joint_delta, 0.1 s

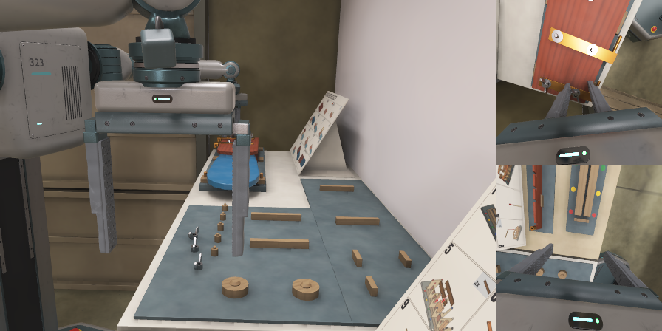R joints 100 55 -93 87 -85 96 -73, 642 -418 177, 0 0 -100, -96 -28 0, 128. L joints 93 110 -93 93 89 -90 -63, 272 786 81, -1 0 -100, -72 -69 0, 43. Torso joints 643. Base. Camera 837 -777 360, -29 93 -24, 95 30 2

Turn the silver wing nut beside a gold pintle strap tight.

R500501500501500499500500 L499528501552499499559499 B500500500
